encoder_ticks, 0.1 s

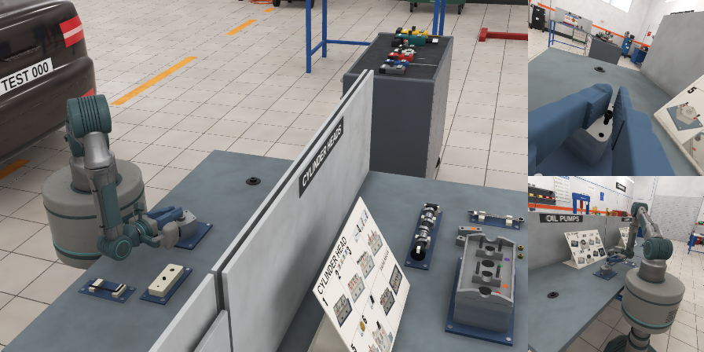R joints 23 55 121 59 89 1, 386 77 107, -13 99 -5, 99 13 4, 7. Torso joints 207. Base. Camera 1767 -833 1076, -65 60 -46, 70 72 -4
2315,2675,3425,2719,3058,2059,7,207,0,0,2048

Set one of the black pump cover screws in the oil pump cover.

2315,2687,3418,2719,3053,2054,0,207,0,0,2048
